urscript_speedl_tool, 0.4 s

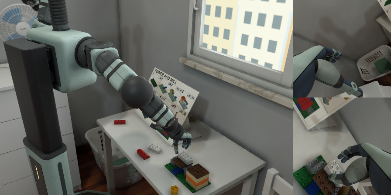R 138 690 926, 0 100 1, 73 -1 68, 39, tips 12 14 105, 20 65 105, 5 65 105, -9 34 55. L -479 325 1486, 0 100 0, -67 0 -75, 81, tips 13 10 103, 18 -89 104, 3 -90 105, -11 -90 102. Base. Camera 792, -1 43 90, 100 1 0

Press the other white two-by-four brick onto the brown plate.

speedl(in_tool([0.092, 0.008, 0.030, 0.01, 0.00, -1.00]), a=5) # right
rq_move(25) # right
set_thumb([0.000, -0.034, 0.000]) # right
set_index([0.000, 0.037, 0.000]) # right
set_middle([0.000, 0.033, 0.000]) # right
set_ring([0.000, 0.000, 0.000]) # right
speedl(in_tool([0.001, -0.001, 0.000, 0.00, 0.00, 0.00]), a=5) # left
rq_move(0) # left
set_thumb([0.000, 0.000, 0.000]) # left
set_index([0.000, 0.000, 0.000]) # left
set_middle([0.000, 0.000, 0.000]) # left
set_ring([0.000, 0.000, 0.000]) # left
set_base([0.000, 0.000, 0.000])
